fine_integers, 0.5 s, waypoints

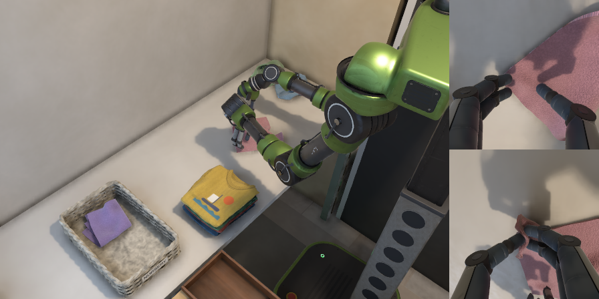R 676 -138 867, 21 16 -97, -78 -57 -26, 0, tips 0 -7 142, 12 8 144, -12 8 144. L 565 -15 852, -1 1 -100, 5 -100 -1, 35, tips 0 26 146, 12 -25 147, -12 -25 147. Base. Camera -140 978 2050, 44 -54 -72, -77 -64 1
67636,-13833,86727,-25905,13090,-1682,0,0,-699,14164,1151,797,14429,-1152,785,14438,56451,-1531,85237,-31289,-835,109,3463,0,2647,14551,1151,-2545,14652,-1151,-2506,14685,0,0,0

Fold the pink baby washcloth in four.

67639,-13836,86727,-25901,13091,-1685,0,0,1541,12782,1152,-1023,13508,-1152,-1056,13512,56422,-1553,83695,-31279,-754,90,3448,0,2655,14546,1151,-2517,14644,-1152,-2518,14679,2,-7,-5
